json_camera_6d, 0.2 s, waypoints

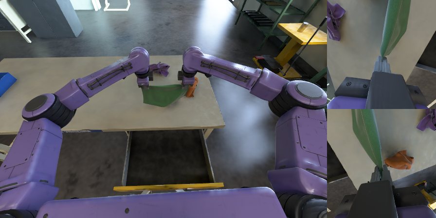R 114 -127 684, 0 33 94, -2 -94 33, 11. L -95 -122 680, -1 33 94, 3 94 -33, 4. Base. Head -3 54. Camera 1475, 0 -58 -81
{"right": {"position": [0.114, -0.127, 0.684], "rotation": [-1.000, 0.019, -0.012, -0.022, -0.944, 0.330], "gripper": 0.011}, "left": {"position": [-0.095, -0.122, 0.680], "rotation": [1.000, -0.024, 0.015, 0.027, 0.942, -0.334], "gripper": 0.004}, "base": [0.000, 0.000, 0.000], "head": [-0.053, 0.949]}

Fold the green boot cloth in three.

{"right": {"position": [0.111, -0.105, 0.713], "rotation": [-0.999, 0.022, -0.023, -0.028, -0.963, 0.267], "gripper": 0.007}, "left": {"position": [-0.099, -0.102, 0.709], "rotation": [1.000, -0.024, 0.013, 0.027, 0.965, -0.262], "gripper": 0.000}, "base": [0.000, 0.000, 0.000], "head": [-0.054, 0.949]}
